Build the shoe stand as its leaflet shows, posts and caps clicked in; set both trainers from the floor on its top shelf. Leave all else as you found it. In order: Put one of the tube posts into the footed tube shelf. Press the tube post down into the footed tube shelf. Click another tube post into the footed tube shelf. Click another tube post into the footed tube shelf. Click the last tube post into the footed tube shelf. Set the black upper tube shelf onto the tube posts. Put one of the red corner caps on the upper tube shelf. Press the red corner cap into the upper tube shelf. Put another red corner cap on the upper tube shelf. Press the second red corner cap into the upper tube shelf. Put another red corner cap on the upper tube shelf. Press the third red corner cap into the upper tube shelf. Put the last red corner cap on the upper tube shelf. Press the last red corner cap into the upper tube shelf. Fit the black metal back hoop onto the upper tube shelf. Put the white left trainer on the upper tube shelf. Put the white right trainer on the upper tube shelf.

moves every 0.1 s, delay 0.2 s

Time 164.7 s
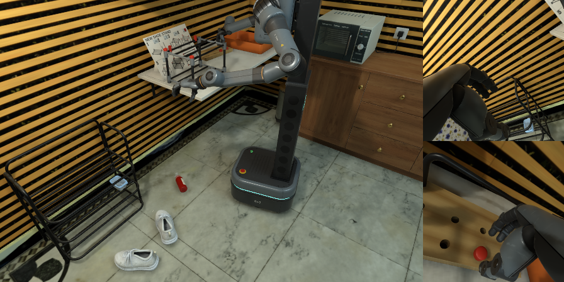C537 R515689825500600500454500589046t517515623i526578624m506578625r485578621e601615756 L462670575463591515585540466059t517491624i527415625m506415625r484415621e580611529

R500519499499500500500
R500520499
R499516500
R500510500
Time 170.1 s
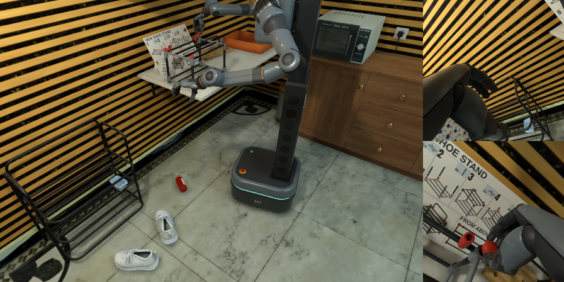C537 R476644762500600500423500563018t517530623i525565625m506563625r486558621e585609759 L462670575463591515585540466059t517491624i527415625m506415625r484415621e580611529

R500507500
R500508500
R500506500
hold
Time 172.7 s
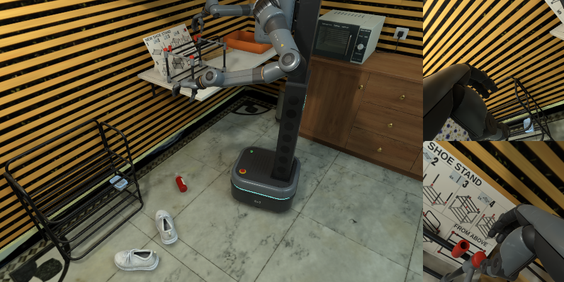C537 R473642764491599507423488563040t517518623i526575625m506575625r485575621e587609759 L462670575463591515585540466059t517491624i527415625m506415625r484415621e580611529

R500513500
R501514499
R501519499t500499501
R500523500
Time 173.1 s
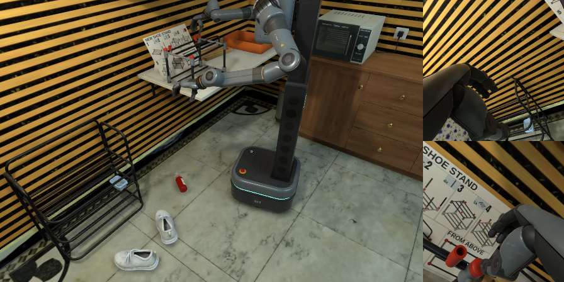C537 R471644766483598513424479562039t517519623i526575625m506575625r485575621e588612758 L462670575463591515585540466059t517491624i527415625m506415625r484415621e580611529

R500525501t501495502
R499525503t502492502
R498525504t502490503
Rt503488503
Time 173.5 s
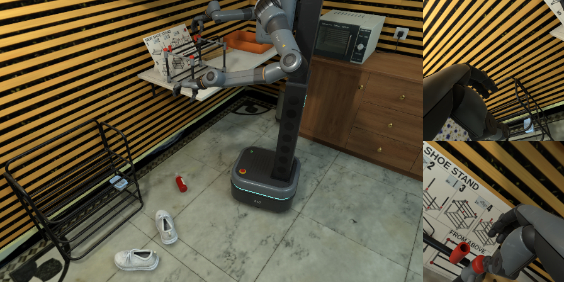C537 R472645765483598513424478562033t515525622i526575625m506575625r485575621e588613757 L463669574462591516585541466059t517491624i527415625m506415625r484415621e580611529

Rt503487503
R498518504t504482502i500503500m500503500r500503500
R498505504t504480502e501497502
R502492508502502501500t503479502
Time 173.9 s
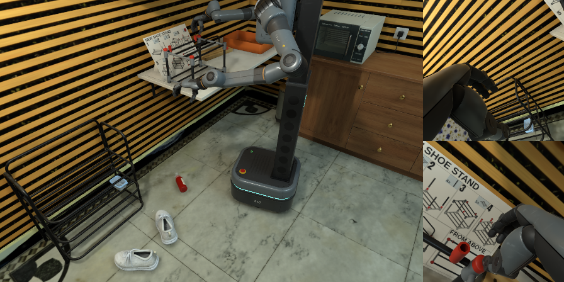C537 R472645765483598512424479562034t516525623i526575625m506575625r485575621e588613757 L463669574462591516585541466059t517491624i527415625m506415625r484415621e580611529

R510481514504503504500t502481501
R521479523506505506500t499496499
R531488530508506508500t498508499
R534499536508507508500t498510499
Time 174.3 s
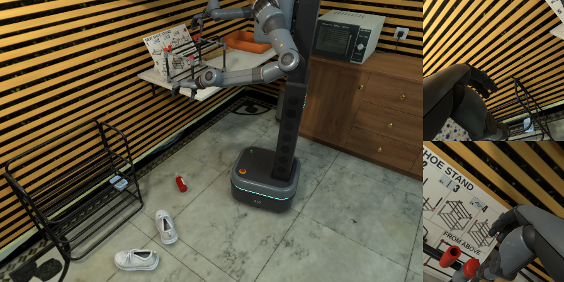C537 R473641769482597515426477563056t519506625i526578625m506578625r485578621e590610759 L462670575463592515585540466059t517491624i527415625m506415625r484415621e580611529

R533506539507507507500t498508500e537493499
R530512539504507505500t499504500e531493498
R529516537502508503500e524496497
R528520534499508500500
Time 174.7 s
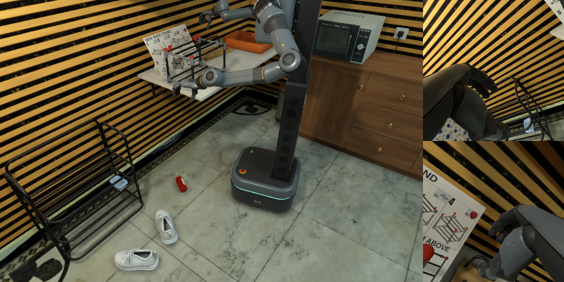C537 R487639784473592527436462566048t517513624i526578625m506578625r485578621e606607760 L463669575463591515585541466059t517491624i527415625m506415625r484415621e580611529

R527524533495507497500
R526527533493507496500
R525530533492507495500
R524530532492507495500e501497501
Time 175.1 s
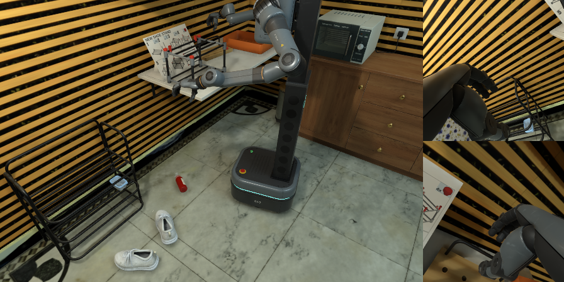C537 R499647800476593528444463574046t517515624i526578625m506578625r485578621e615605759 L462670575463591516585540466059t517491624i527415625m506415625r484415621e580611529

R524530531492507495500e498497502
R524529531492507495500e496499502
R525529531492507495500e493501502
R525530532492507494500
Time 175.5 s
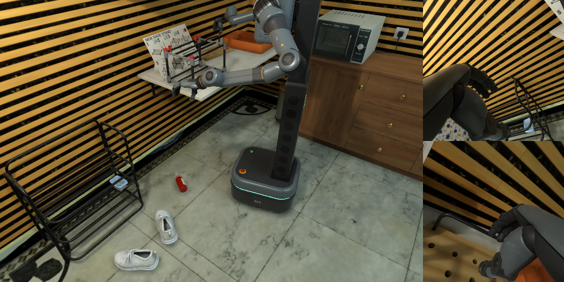C537 R510661814485597518450477583046t517515624i526578625m506578625r485578621e616604759 L462670575463591515585540466059t517491624i527415625m506415625r484415621e580611529

R524530532492507494500
R522530530493507495500
R520530527493506496500
R515530519495504497500
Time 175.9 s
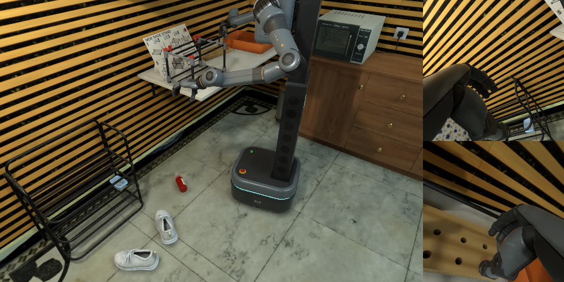C537 R521674828495600507458492590046t517515624i526578625m506578625r485578621e611606760 L462670575463591515585540466059t517491624i527415625m506415625r484415621e580611529

R508528509
R502520501
R500509499
hold
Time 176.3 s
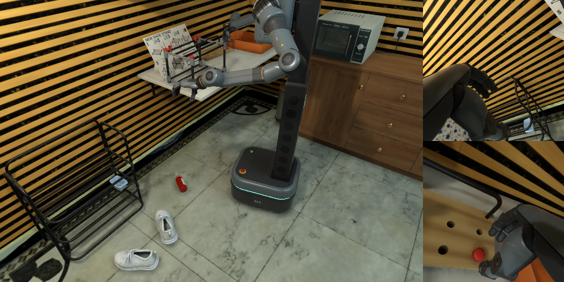C537 R528687836499600499464501593046t517515624i526578625m506578625r485578621e604610759 L462670575463591515585540466059t517491624i527415625m506415625r484415621e580611529

hold
R500508501
R500517502500500499500
R500519501
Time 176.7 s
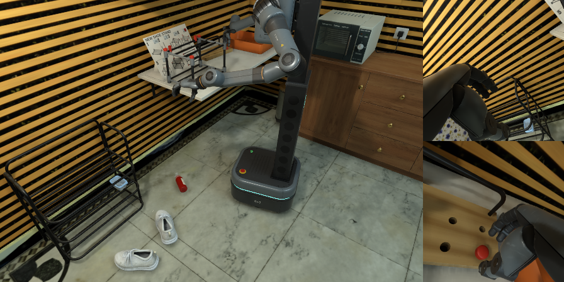C537 R528689836500600500464500593046t517515624i526578625m506578625r485578621e603612758 L462670575463591515585540466059t517491624i527415625m506415625r484415621e580611529

R499516500
R500510499
hold
hold
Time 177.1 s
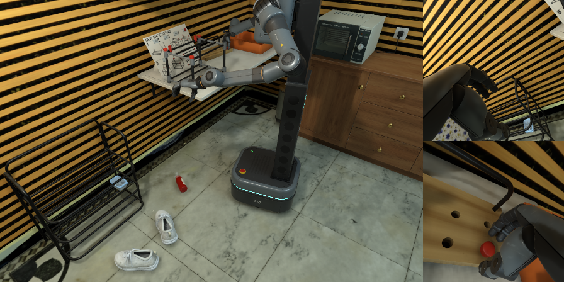C537 R528697837501600500463501593046t517515624i526578625m506578625r485578621e598616756 L462670575463591515585540466059t517491624i527415625m506415625r484415621e580611529

hold
Rt500503500i500497500m500497500r500497500
Rt500508500i499492500m500491500r501492500
Rt500512500i499488500m500488500r501488500
Rt500512500i499488500m500488500r501488500
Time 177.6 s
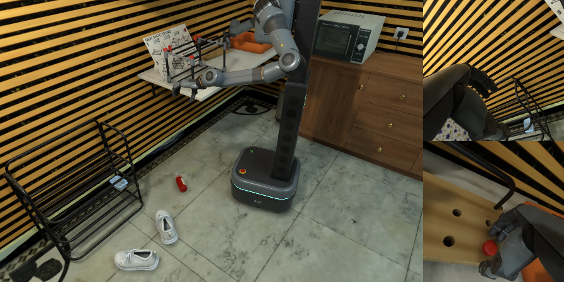C537 R528697837500600500464500593045t517516624i526578625m506578625r485577621e598616756 L462670575463591515585540466059t517491624i527415625m506415625r484415621e580611529

Rt500502500i500497500m500499500r501494500
Rt500504498i500498499m500499499r500495500
Rt501505498i500497499m500499499
Rt501506498i500496499m500496499
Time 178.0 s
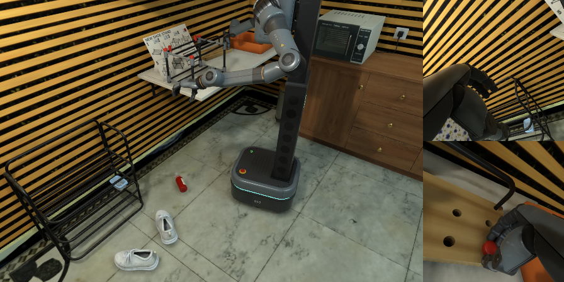C537 R528697837500600500464500593023t517527624i525566625m506566625r486564621e598616756 L462670575463591515585540466059t517491624i527415625m506415625r484415621e580611529

Rt500503500m500498500r500498500
hold
Rt500504500m500499500
R500498500t501506498i500496499
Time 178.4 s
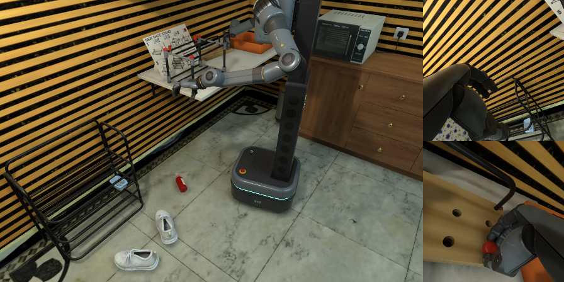C537 R528697837500600500464500593020t517529623i525566624m506565624r486562621e598616756 L462670575463591515585540466059t517491624i527415625m506415625r484415621e580611529

R500487500
R499475498501499501500t501506498i500495499m500497499r500498500
R496469490502493503500t501506499e526481508
R493469481503487505500r500499500
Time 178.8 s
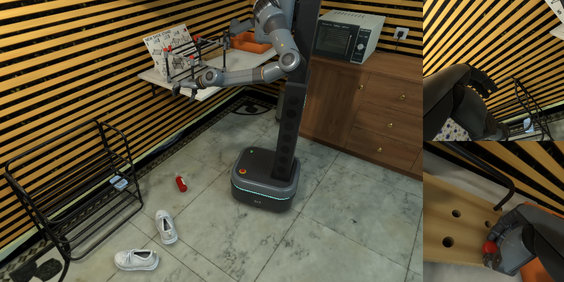C537 R528695837500600500464500593019t517530623i525566624m506565624r486561621e599615756 L462670575463591515585540466059t517491624i527415625m506415625r484415621e580611529

R492471476504484506500t501507499i500494499
R491473474504484506500t501509498
R490474474503483506500t501510497i499493498m500497499
R489474474503483506500
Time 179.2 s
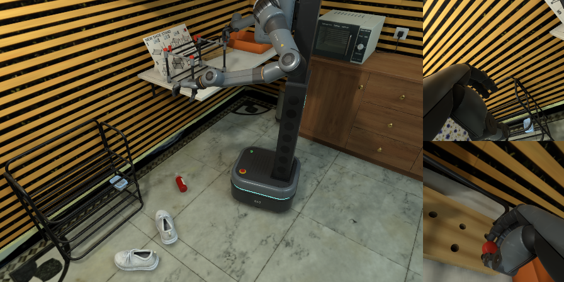C537 R525682830494600505449493586019t517529623i525565624m506564624r486559621e612607759 L462670575463591515585540466059t517491624i527415625m506415625r484415621e580611529

R490474475504483506500t501510498m500496499r500499500
R491474475504483506500
R491474474503483506500
R490474474503484506500
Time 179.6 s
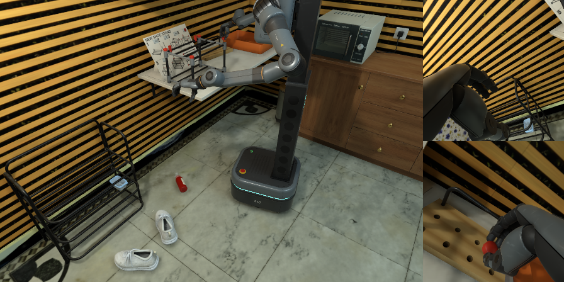C537 R520671818484598508430483569018t516530623i525565624m506564624r486559621e622599759 L462670575463591515585540466059t517491624i527415625m506415625r484415621e580611529

R490474475503484507500
R490474476504483506500
R491474475504483506500
R491475475503483506500
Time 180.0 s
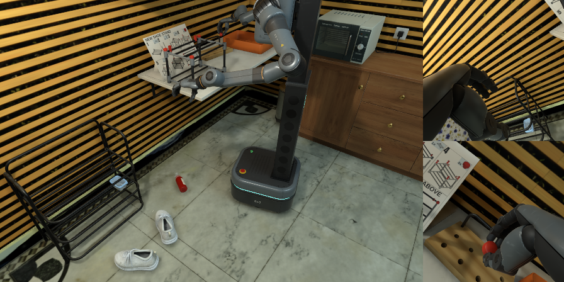C537 R516659807473596507417472549018t516530623i525565624m506564624r486558621e627590759 L462670575463591515585540466059t517491624i527415625m506415625r484415621e580611529

R492476474503483505500
R492477473504483504500
R494480472504483503500
R496482471503483501500
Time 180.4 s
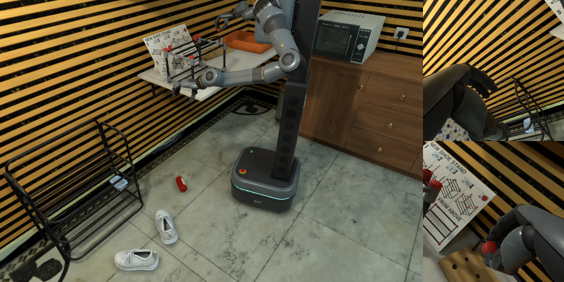C537 R511648795463593505410463524018t516530623i525565624m506564624r486558621e629580760 L462670575463591515585540466059t517491624i527415625m506415625r484415621e580611529

R498485469503482499500
R499488468503482498500
R501491467503483497500
R502493466503483496500
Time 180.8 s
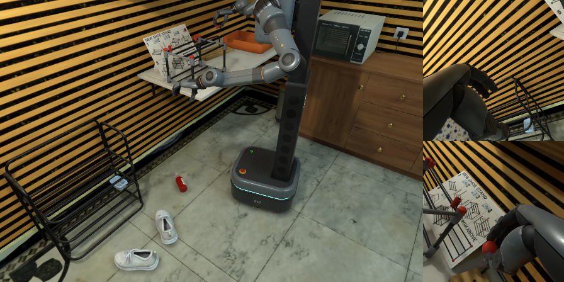C537 R509640782461592500408461497018t516530623i525565624m506564624r486558621e627568760 L462670575463591515585540466059t517491624i527415625m506415625r484415621e580611529

R504496466503483494500
R505498466503484493500t503510497e496495500
R506499466503484492500e496498501
R507500466504484492500e494497501
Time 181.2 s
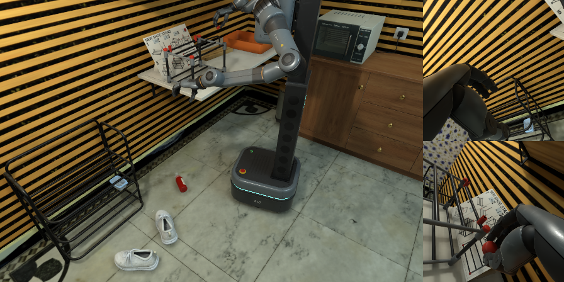C537 R510637766467594495410467471018t516530623i525565624m506564624r486558621e623559759 L462670575463591515585540466059t517491624i527415625m506415625r484415621e580611529

R507501466504485491500e491494502
R507501466503485491500e488491502
R506500466503484492500e484487500
R506501465504484492500t500508498i500494499m500497499
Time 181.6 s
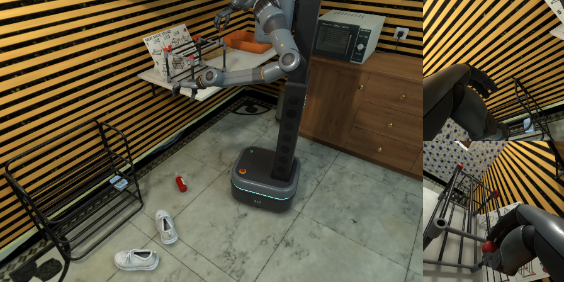C537 R514637751481598495416481449018t518530623i525565624m506563624r486558621e621558760 L462670575463591515585540466059t517491624i527415625m506415625r484415621e580611529

R506501465504484492500t500507498m500498499
R506502466503485492500i500495499
R505510476502490494500
R503517487501494497500
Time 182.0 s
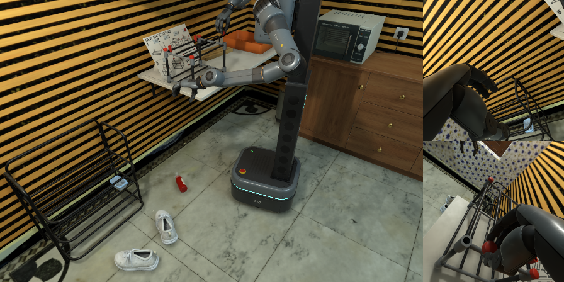C537 R517638736494600498430495429018t517530623i525565625m506563624r486558621e612551759 L462670575463591515585540466059t517491624i527415625m506415625r484415621e580611529

R501512495
hold
R501500500500500500500
hold
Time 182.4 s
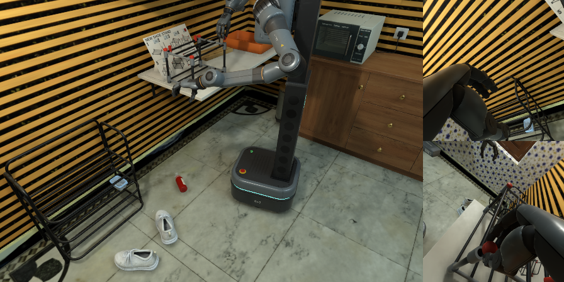C537 R519643729500600500438500422018t517529623i525565625m506564624r486558621e603546758 L462670575463591515585540466059t517491624i527415625m506415625r484415621e580611529

hold
R500502499
R501505499
R501507499
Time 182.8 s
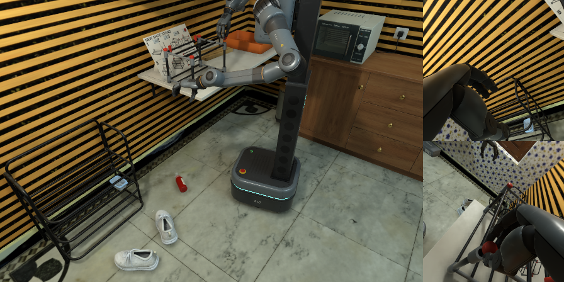C537 R519643729500600500438500422018t517529623i525565625m506564624r486558621e603546758 L462670575463591515585540466059t517491624i527415625m506415625r484415621e580611529

R500507500
R500507500
R500507500
R500507500e494498499
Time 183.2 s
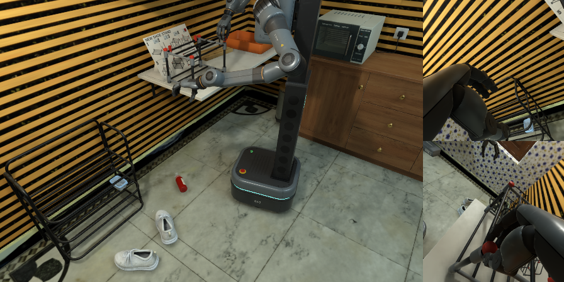C537 R519646728500600500438500422018t517529623i525565625m506564624r486558621e602546758 L462670575463591515585540466059t517491624i527415625m506415625r484415621e580611529

R500506500e494497499
R501505500
Rt502509498i500494498m500495498
Rt502510498i500493498
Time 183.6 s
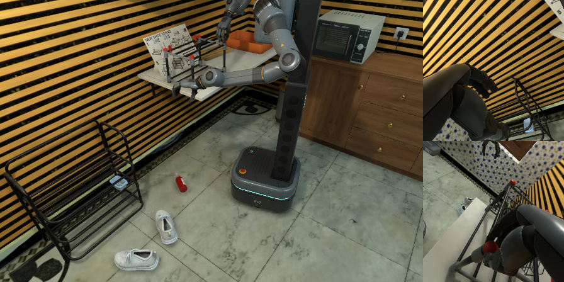C537 R519648728500600500438500422018t517530623i525565625m506565624r486558621e599546758 L462670575463591515585540466059t517491624i527415625m506415625r484415621e580611529

hold
Rt501508498i500496499m500496499
Rt500503500i500499500m500499500
R501500501t500499500i500501500m500501500r500501500
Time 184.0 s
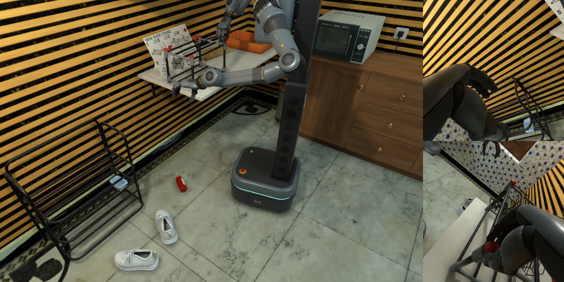C537 R519649728500600500438500422018t517530623i525564624m506565624r486558621e599546758 L462670575463591515585540466059t517491624i527415625m506415625r484415621e580611529

Rt500499500i500501500m500501500r500502500
Rt500498500i500502500m500502500r500503500
Rt500497500i500502500m500502500r500503500
Rt500495500i501506500m500505500r499507500
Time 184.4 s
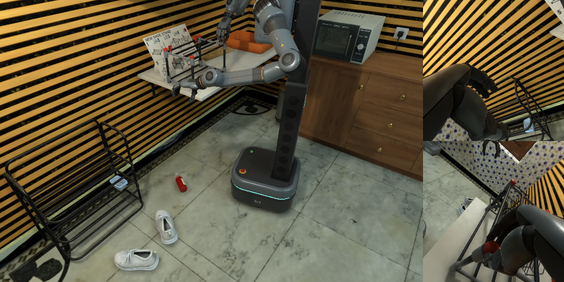C537 R519649728500600500438500422021t517528623i525566625m506566625r486559621e600546758 L462670575463591515585540466059t517491624i527415625m506415625r484415621e580611529

Rt500495500m500505500r499511500
Rm500503500
Rt500498500i500501500
Rr500502500
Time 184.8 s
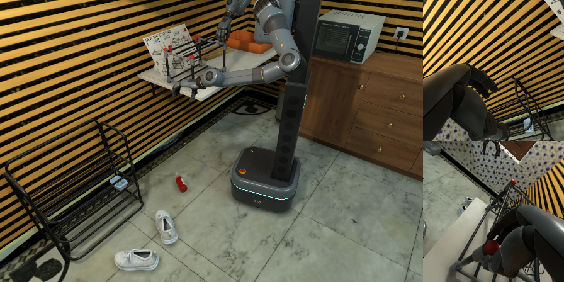C537 R520649728500600500438500422031t517524623i526571625m506571625r486566621e600546758 L462670575463591515585540466059t517491624i527415625m506415625r484415621e580611529

R500498499t500497500i500502500m500502500r500503500
R500490499t500496500i500503500m500503500r500503500
R499483499r500503500
R498483497496500503500
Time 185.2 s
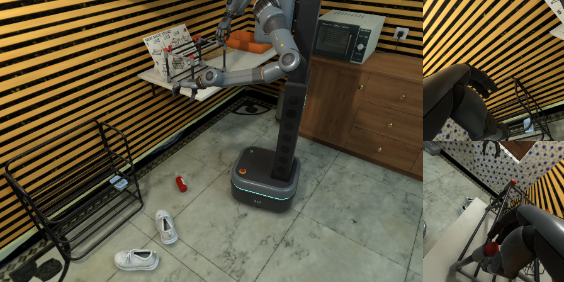C537 R520648728500600500437500422034t517522623i526572625m506572625r485572621e600546758 L462670575463591515585540466059t517491624i527415625m506415625r484415621e580611529

R496488494493500506500
R495493491491500507500
R494497491490500507500
R495501493493500506500
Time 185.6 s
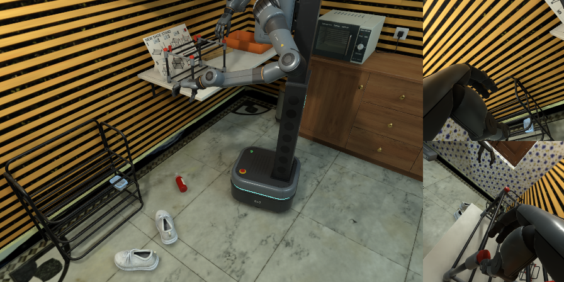C537 R518642726496600495438493422040t517519623i526575625m506575625r485575621e605547759 L462670575463591515585540466059t517491624i527415625m506415625r484415621e580611529

R497504496496500504500
R499506498e495498500
R500506499e493496499
R500506500e494497499
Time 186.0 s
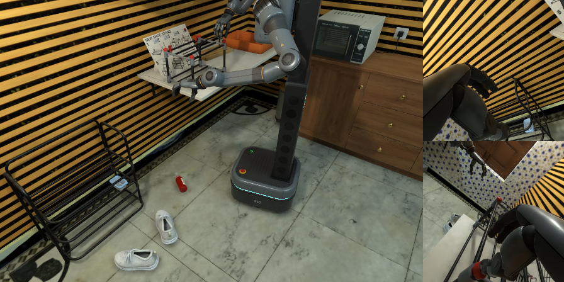C537 R516642723488598484439480423040t517518623i526575625m506575625r485575621e606550760 L462670575463591515585540466059t517491624i527415625m506415625r484415621e580611529

R500506500e495498499
R499505501e495498499
R498503501e496498499
R497499502e498497499
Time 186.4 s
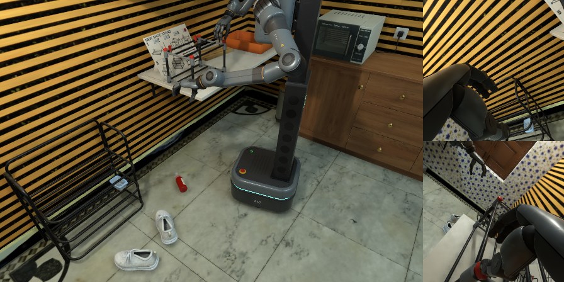C537 R516644723487598484439480424040t517519623i526575625m506575625r485575621e603548759 L462670575462591515585541466059t517491624i527415625m506415625r484415621e580611529

R496495503t500499501e500496499
R498495502e501497499
Re501500500
Rt500501500
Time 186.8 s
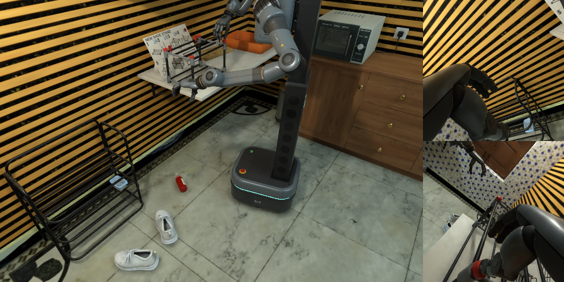C537 R515643724487598484439480423040t517518623i526575625m506575625r485575621e602547759 L462670575463591515585540466059t517491624i527415625m506415625r484415621e580611529

hold
R500498500
R499490500
R500484500
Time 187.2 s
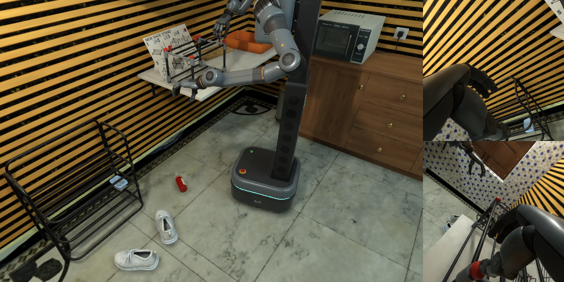C537 R515642723487598484439479424040t517518624i526575625m506575625r485575621e602547759 L462670575463591515585540466059t517491624i527415625m506415625r484415621e580611529

R503492498
R505504497
R504511499
R501511500
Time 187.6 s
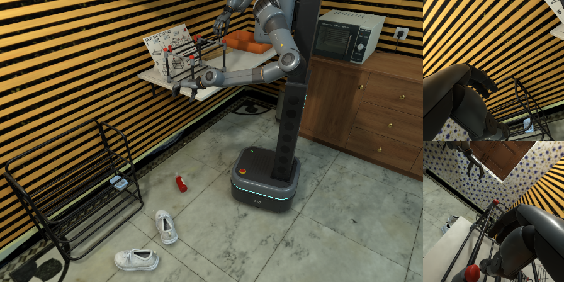C537 R515638723487598484439479424040t517518624i526575625m506575625r485575621e605546758 L462670575463591515585540466059t517491624i527415625m506415625r484415621e580611529

R500509500
R500507500
R500506500
R500505500e494498499
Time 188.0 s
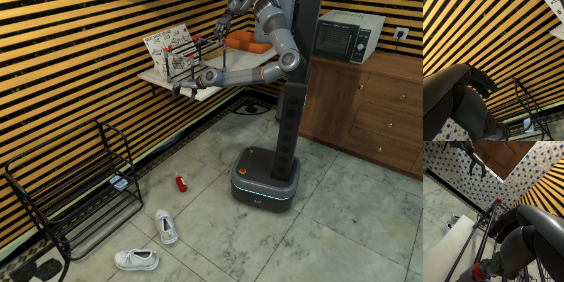C537 R516642723487598484439479423040t517518624i526575625m506575625r485575621e604547759 L462670575463591515585540466059t517491624i527415625m506415625r484415621e580611529

Re495497499
R498502501499500500500
R497497502
R497494503
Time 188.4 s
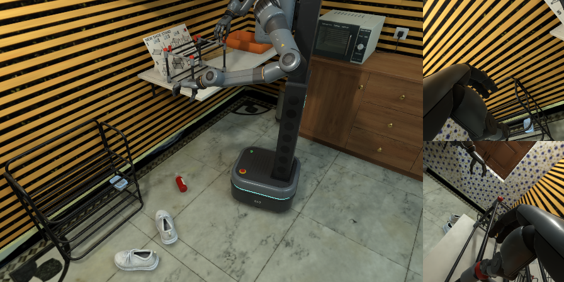C537 R516644723487598484439480423040t517518624i526575625m506575625r485575621e602546758 L463669575462591515585541466059t517491624i527415625m506415625r484415621e580611529

R498494502
R500497500
hold
hold
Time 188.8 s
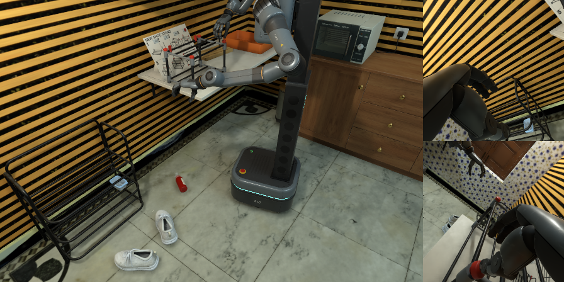C537 R515642724487598483439479424040t517519624i526575625m506575625r485575621e602545758 L462670575463591515585540466059t517491624i527415625m506415625r484415621e580611529

R500490500e506496498
R500483500e509494497
R501492498
R502506496
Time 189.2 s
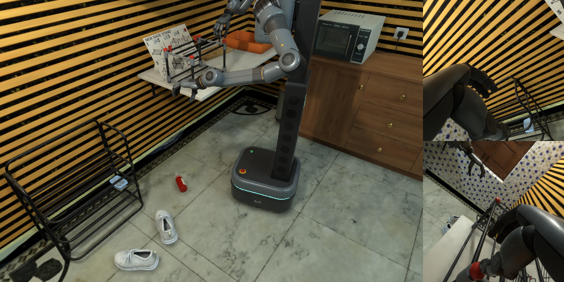C537 R515640724487598483439479424040t517519624i526575625m506575625r485575621e603545758 L462670575463591515585540466059t517491624i527415625m506415625r484415621e580611529

R502512497
R501512499
R500509500
R500507500
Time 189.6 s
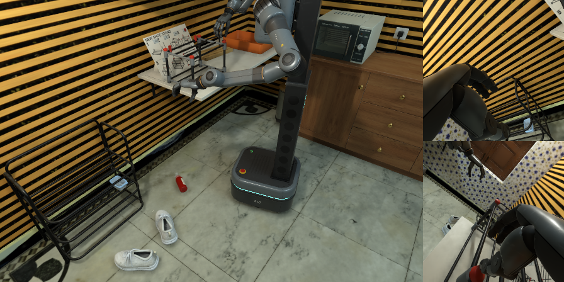C537 R516640722487598483439479424040t517519624i526575625m506575625r485575621e603545758 L462670575463591515585540466059t517491624i527415625m506415625r484415621e580611529

R500506500
R500505500
R500505501
R499503502t500498500
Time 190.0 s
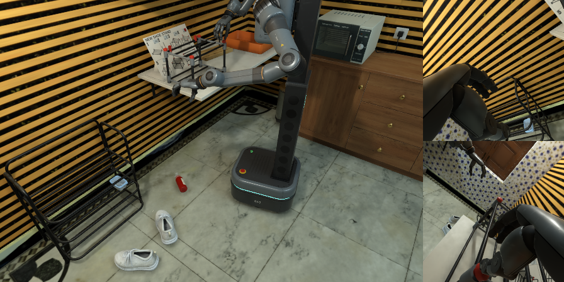C537 R516643722487598483439479424039t517519624i526575625m506575625r485575621e601545758 L462670575463591515585540466059t517491624i527415625m506415625r484415621e580611529

R497498504
R497494505t499496500
R499494503
Rt499500500
